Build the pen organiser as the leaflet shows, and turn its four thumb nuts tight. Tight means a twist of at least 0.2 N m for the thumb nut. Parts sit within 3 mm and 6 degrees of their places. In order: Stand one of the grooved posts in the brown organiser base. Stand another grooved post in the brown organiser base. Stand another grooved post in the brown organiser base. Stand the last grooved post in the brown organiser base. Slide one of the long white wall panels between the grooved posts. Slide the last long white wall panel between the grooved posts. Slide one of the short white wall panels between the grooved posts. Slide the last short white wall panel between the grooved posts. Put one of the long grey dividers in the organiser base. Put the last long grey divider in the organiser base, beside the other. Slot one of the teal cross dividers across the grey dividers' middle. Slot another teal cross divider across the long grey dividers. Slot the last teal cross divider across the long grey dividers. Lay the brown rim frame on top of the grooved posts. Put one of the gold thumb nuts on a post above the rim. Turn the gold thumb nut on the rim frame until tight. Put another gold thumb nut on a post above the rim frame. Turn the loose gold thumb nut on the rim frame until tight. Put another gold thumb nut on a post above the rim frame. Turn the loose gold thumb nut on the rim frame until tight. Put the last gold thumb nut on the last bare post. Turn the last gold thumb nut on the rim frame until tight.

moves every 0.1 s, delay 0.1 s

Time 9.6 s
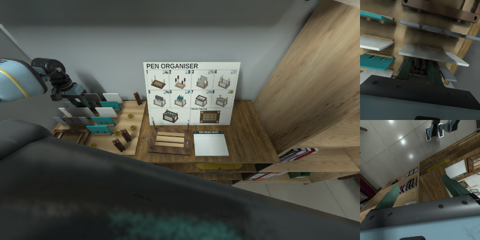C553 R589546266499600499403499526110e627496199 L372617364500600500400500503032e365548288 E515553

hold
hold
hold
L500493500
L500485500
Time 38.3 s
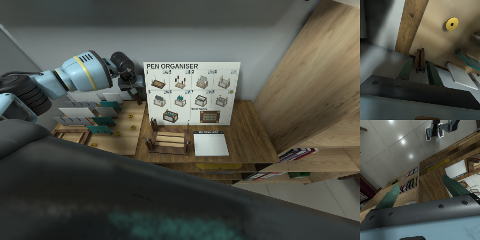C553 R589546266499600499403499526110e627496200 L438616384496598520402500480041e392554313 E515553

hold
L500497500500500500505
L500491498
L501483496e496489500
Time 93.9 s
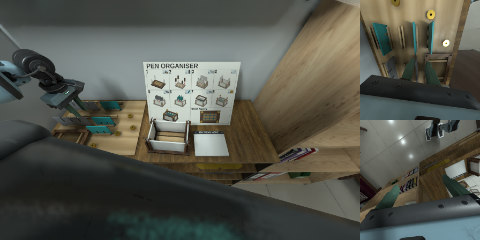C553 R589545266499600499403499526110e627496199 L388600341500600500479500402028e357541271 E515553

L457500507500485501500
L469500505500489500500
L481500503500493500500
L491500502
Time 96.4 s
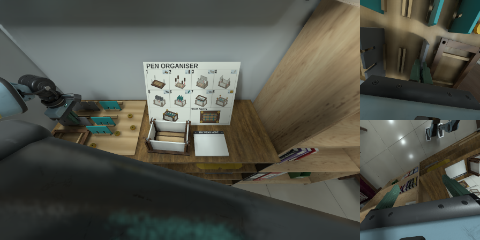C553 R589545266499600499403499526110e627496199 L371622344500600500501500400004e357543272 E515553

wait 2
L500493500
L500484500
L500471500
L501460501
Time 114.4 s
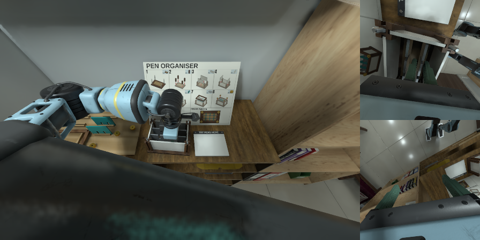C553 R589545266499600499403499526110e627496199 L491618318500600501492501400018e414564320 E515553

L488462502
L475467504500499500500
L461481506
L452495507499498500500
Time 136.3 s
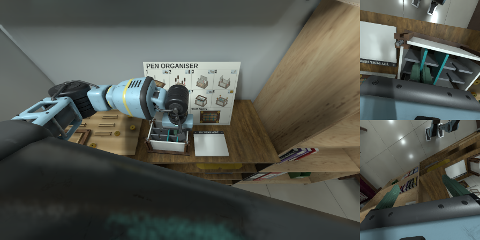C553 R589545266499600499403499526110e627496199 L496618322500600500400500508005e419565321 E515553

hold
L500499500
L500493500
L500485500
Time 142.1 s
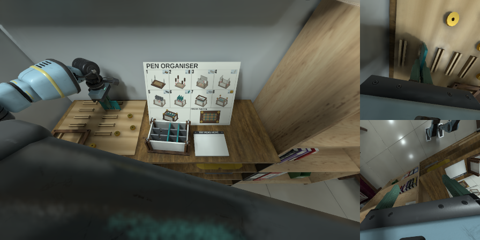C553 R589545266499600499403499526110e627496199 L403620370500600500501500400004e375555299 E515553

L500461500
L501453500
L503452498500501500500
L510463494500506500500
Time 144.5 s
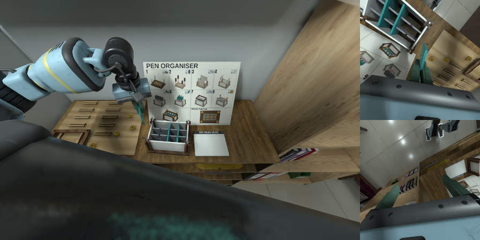C553 R589545266499600499403499526110e627496199 L461591333500600501404501472004e387550310 E515553

L528499482499517500500e521499513
L526500483499517500500
L524502485500516499500
L518510489500512499500
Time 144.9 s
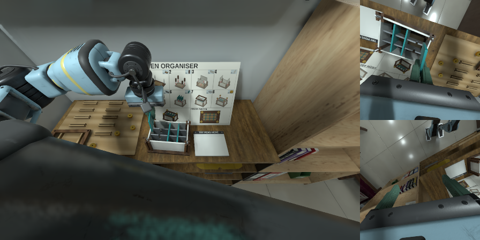C553 R589545266499600499403499526110e627496199 L472591326500600501400500499004e396550316 E515553

L511517493500507500500
L505518496500503500500
L502515499
L500509500
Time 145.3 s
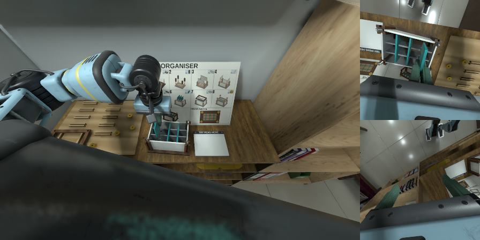C553 R589545266499600499403499526110e627496199 L477598323500600501400500508004e400554318 E515553

hold
L500500500
L500500500
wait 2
L499504501
L499507501
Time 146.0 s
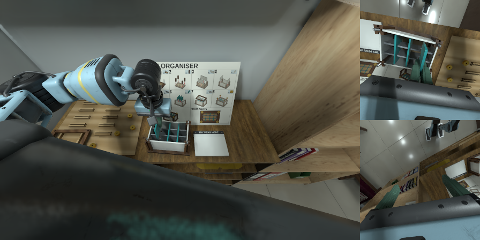C553 R589545266499600499403499526110e627496199 L477600323501600501400501508004e400555317 E515553

L499509500
L500511500
L500515500
L500518500
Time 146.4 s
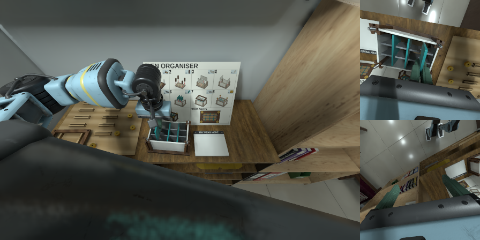C553 R589545266499600499403499526110e627496199 L477603323501600501400500508004e400557317 E515553

L500516500
L500512500
L500508500
L500505500
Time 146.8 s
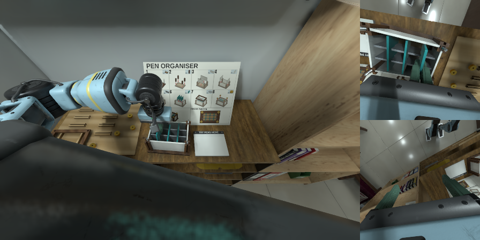C553 R589545266499600499403499526110e627496199 L477610323500600501400500508004e400560316 E515553

L500502500
L500501500
hold
hold
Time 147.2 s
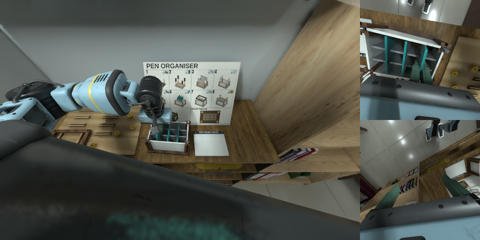C553 R589545266499600499403499526110e627496199 L477612323501600501400500508004e400561316 E515553

L500503500
L500507500
L500512500
L501514500
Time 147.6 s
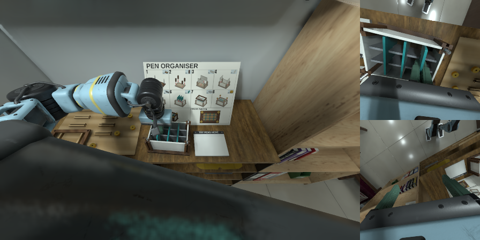C553 R589545266499600499403499526110e627496199 L477614323500600501400500508004e400562316 E515553

L501512500
L500508500500500500514
hold
L500501500
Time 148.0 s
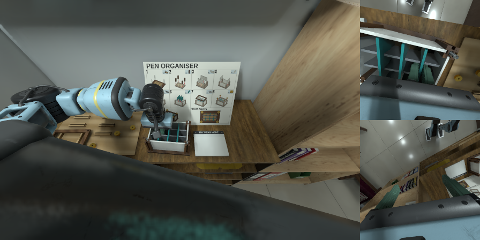C553 R589545266499600499403499526110e627496199 L477619323500600501400500508017e400564315 E515553

hold
L500499500
L500493500
L500485500
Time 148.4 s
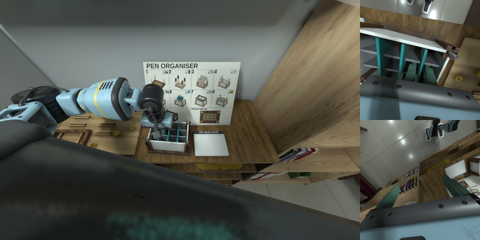C553 R589545266499600499403499526110e627496199 L477618323500600501400500508018e400564315 E515553

L499472500
L497463500500499500520
L488467502500495500500
L477478502500490500500
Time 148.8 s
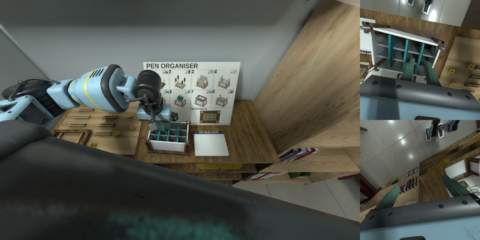C553 R589545266499600499403499526110e627496199 L476605324501600501400501506035e399559316 E515553

L467491502499485500500
L462501503499483500500e466492480
L460506504500482501500
L460506504500482501500
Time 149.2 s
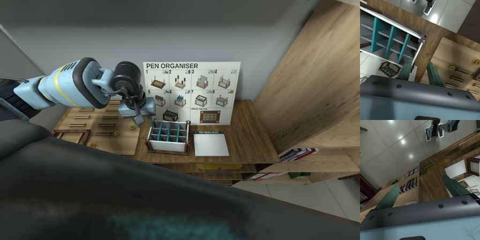C553 R589545266499600499403499526110e627496199 L461602325501600501401501484038e387554310 E515553

L460506503500482500500
L460506503500482500500
L459506504500482500500
L460506504500482500500
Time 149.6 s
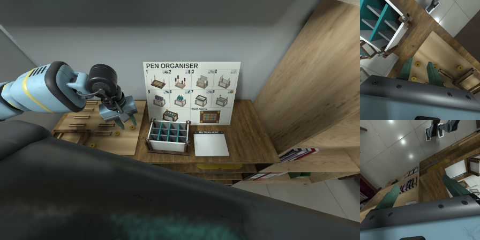C553 R589545266499600499403499526110e627496199 L443605326500600501410501457038e373552298 E515553

L460506503500481500500
L460506503500481501500
L459506504500482501500
L459506504500482500500
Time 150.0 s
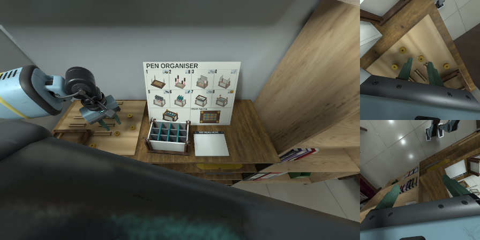C553 R589545266499600499403499526110e627496199 L425607328500600501426500433038e363548284 E515553

L460506504500482500500
L460506504500482500500
L460506503500482500500
L460506503500482501500
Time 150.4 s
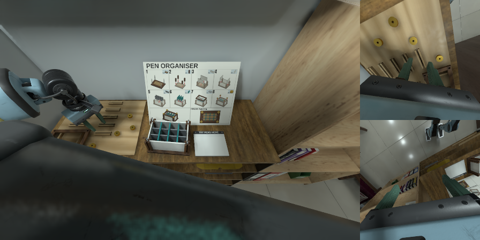C553 R589545266499600499403499526110e627496199 L407610330500600501447501415038e357543273 E515553

L460506503500482501500
L460506504500482500500
L459506504500482500500
L460506503500482500500
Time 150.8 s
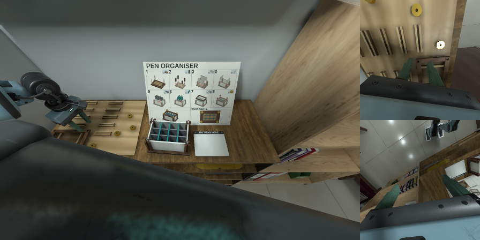C553 R589545266499600499403499526110e627496199 L389613331500600500473500404038e355539265 E515553

L463505503500483500500
L466505503500485501500
L476504503500489501500
L485502501500493500500
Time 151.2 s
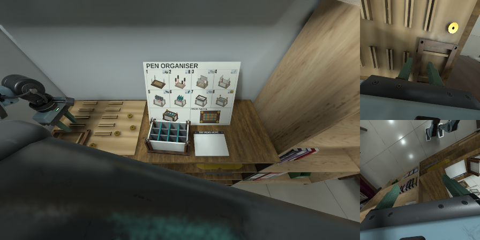C553 R589545266499600499403499526110e627496199 L373615332500600500497500400038e354536262 E515553

L493501500
L498501500
hold
hold
hold
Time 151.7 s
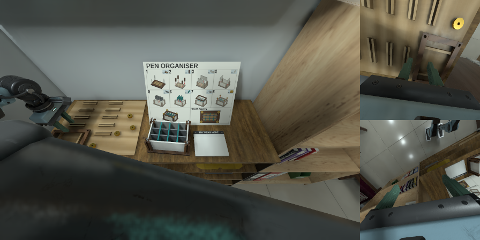C553 R589545266499600499403499526110e627496199 L371616333500600500501500400038e354536261 E515553

L500506500
L500513500
L499520499
L500524500
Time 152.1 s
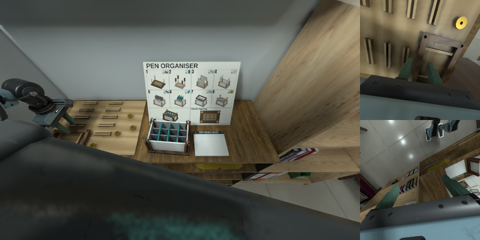C553 R589545266499600499403499526110e627496199 L370620333500600500501500400038e354537262 E515553

L500521500
L500514500
L500506500
hold
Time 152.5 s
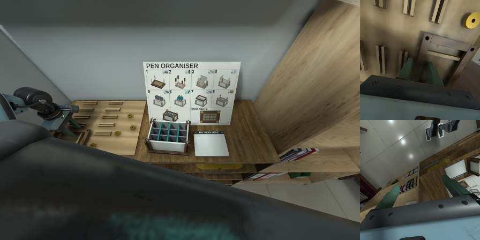C553 R589545266499600499403499526110e627496199 L371627333500600500501500400038e355539265 E515553

hold
L500500500500500500462
hold
hold
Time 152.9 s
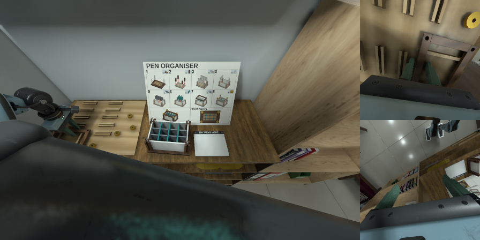C553 R589545266499600499403499526110e627496199 L370628333500600500501500400023e355539265 E515553

hold
hold
hold
L501494500
L505486500
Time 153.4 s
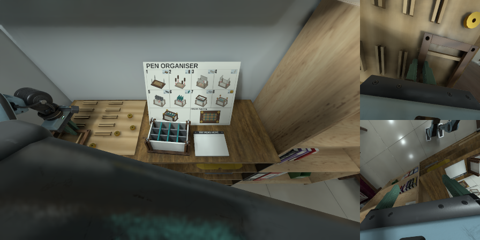C553 R589545266499600499403499526110e627496199 L371627333500600500501500400015e355539265 E515553

L516479500
L529475501500501500500
L540476501
L547480501500501500500
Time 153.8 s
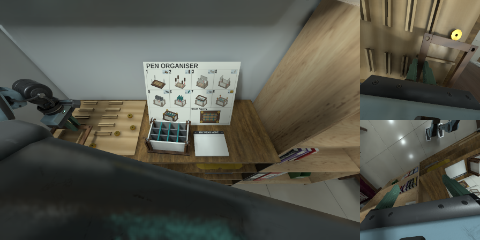C553 R589545266499600499403499526110e627496199 L380618333500600501500501400015e354538264 E515553

L549482501
L550481501500501500500
L550481501500502500500
L550482501e510510527
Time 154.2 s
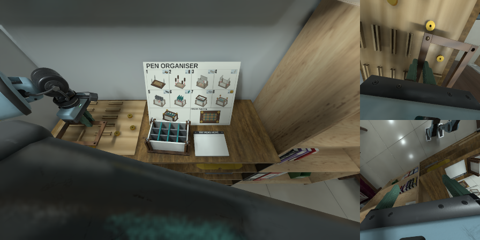C553 R589545266499600499403499526110e627496199 L402609333500600501498501400015e356541270 E515553

L550482501
L551481501500501500500
L552486500
L552489501499501500500
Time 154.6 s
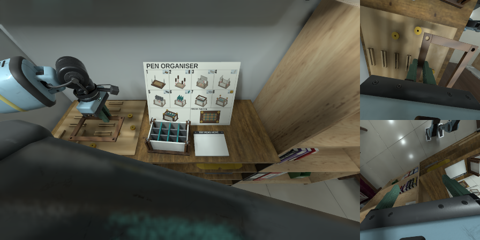C553 R589545266499600499403499526110e627496199 L424602333500600501497501400015e362546283 E515553

L553491501500502499500
L553494501
L553497501500501500500e537508537
L553499501500501500500e540506535
